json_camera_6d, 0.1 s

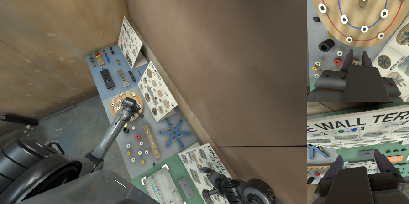R 314 428 627, 0 38 93, 52 79 -32, 94. L -143 89 870, 0 37 93, 77 -59 24, 28. Base. Head 29 68. Camera 969, 0 -38 -93
{"right": {"position": [0.314, 0.428, 0.627], "rotation": [0.856, -0.479, 0.193, 0.516, 0.793, -0.324], "gripper": 0.094}, "left": {"position": [-0.143, 0.089, 0.870], "rotation": [-0.638, -0.716, 0.283, 0.770, -0.592, 0.238], "gripper": 0.028}, "base": [0.000, 0.000, 0.000], "head": [0.504, 1.185]}

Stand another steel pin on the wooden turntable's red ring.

{"right": {"position": [0.314, 0.428, 0.627], "rotation": [0.856, -0.479, 0.192, 0.516, 0.793, -0.323], "gripper": 0.094}, "left": {"position": [-0.113, 0.129, 0.862], "rotation": [-0.637, -0.715, 0.286, 0.771, -0.592, 0.236], "gripper": 0.028}, "base": [0.000, 0.000, 0.000], "head": [0.502, 1.185]}
